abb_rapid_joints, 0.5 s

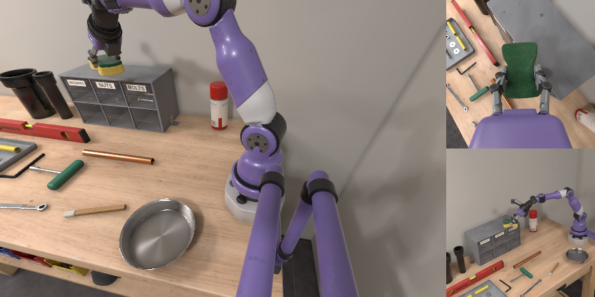R joints 16 22 73 16 39 2, 467 -192 268, 60 -39 -70, -55 -84 0, 45. Camera 17 316 418, 15 -76 -63, -98 -20 0
MoveAbsJ [15.7,22.2,73.2,15.9,39.0,2.3], vmax, fine, tool0;
g_MoveTo 44.6;

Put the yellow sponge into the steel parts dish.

g_MoveTo 44.5;
